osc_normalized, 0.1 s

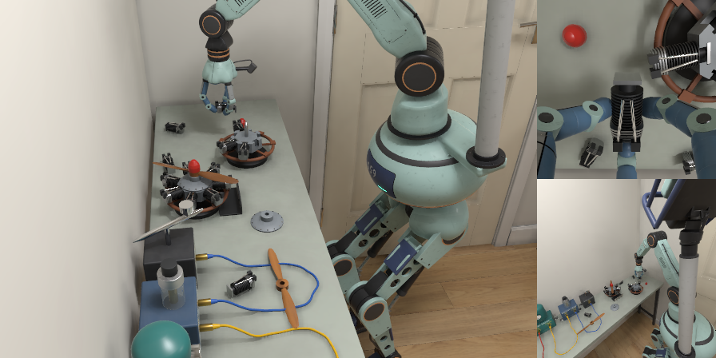R 408 -275 904, 0 -1 -100, 67 74 -1, 25, tips 0 -21 146, 18 11 146, -16 10 145. Base. Camera 762 1075 1618, -28 -77 -57, -94 35 0

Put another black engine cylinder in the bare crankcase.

[0.040, 0.133, 0.005, 0.007, 0.008, -0.193, 0.85, 0.000, 0.000, 0.000, 0.000, 0.000, 0.000, 0.000, 0.000, 0.000, 0.000, 0.000, 0.000]
